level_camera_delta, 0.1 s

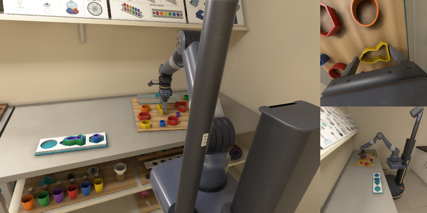R 52 520 1071, 0 100 0, -15 0 99, 93. Base. Camera 558, 3 44 90, 100 -7 0

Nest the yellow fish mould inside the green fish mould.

R500506500500500500499 B500500500
